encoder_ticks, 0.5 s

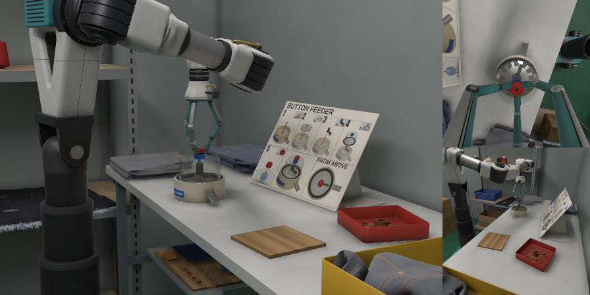R joints 71 4 -75 76 -112 98 98, 487 149 148, 0 0 -100, -88 48 0, 25, tips 0 -18 198, 18 9 199, -14 11 199. Torso joints 433. Base. Camera -540 -1317 467, 59 79 -17, 80 -60 0
2857,2088,1195,2917,771,3163,3158,25,0,-18,198,18,9,199,-14,11,199,433,0,0,2048

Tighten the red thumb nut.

2849,2088,1205,2922,758,3175,3295,9,0,0,193,-9,0,189,5,-9,189,434,0,0,2048
